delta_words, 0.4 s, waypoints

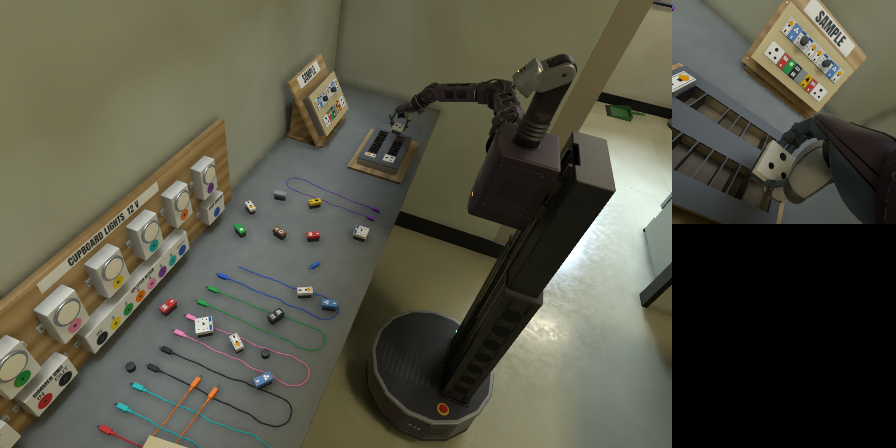R 355 912 1544, 0 100 -1, -87 1 49, 40, tips 13 14 104, 20 66 105, 5 66 105, -8 34 48, -18 34 44. Base. Camera 1026, 7 70 71, 99 -10 0

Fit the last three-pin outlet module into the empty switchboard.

R right 19 down 19 away 12 ccw 9 close 15t501512498i499494499m500494499r500500501l500500500 B500500500
